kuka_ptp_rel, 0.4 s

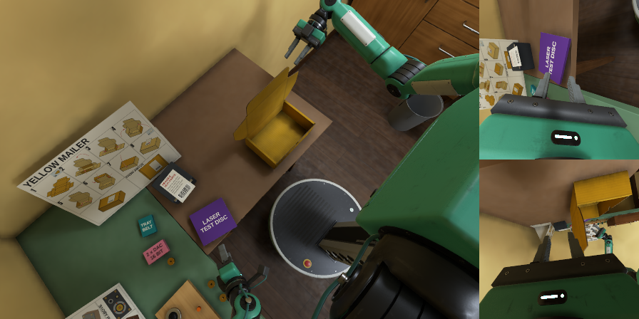R joints 21 23 1 78 82 -100 96, 587 -275 977, 0 86 -51, -100 0 0, 36. L joints -17 90 -61 126 -57 -38 32, 281 407 899, 67 -20 -71, -68 20 -70, 36. Torso joints 811. Base. Camera 267 288 1694, 24 -18 -95, -72 -70 -6

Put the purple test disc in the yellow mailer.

R: PTP_REL {A1 -0.02, A2 0.00, A3 0.00, A4 0.10, A5 0.00, A6 0.00, A7 0.07}
L: PTP_REL {A1 -0.24, A2 -2.04, A3 -0.13, A4 -2.02, A5 -5.42, A6 -1.49, A7 3.51}
L: GRIP(23.4)
